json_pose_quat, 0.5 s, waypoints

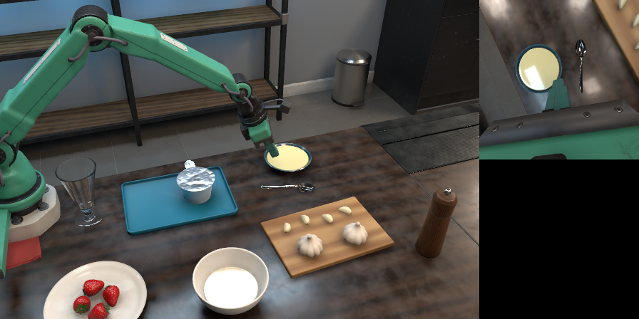R 632 -48 85, 42 -3 -91, -23 -97 -7, 0. Camera 248 -956 803, 24 76 -60, 95 -31 -1
{"arm": {"position": [0.632, -0.048, 0.085], "rotation": [0.010, -0.969, 0.119, -0.215], "gripper": 0.000}}

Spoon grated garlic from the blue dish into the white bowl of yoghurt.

{"arm": {"position": [0.640, -0.101, 0.040], "rotation": [0.003, -0.935, 0.155, -0.320], "gripper": 0.020}}
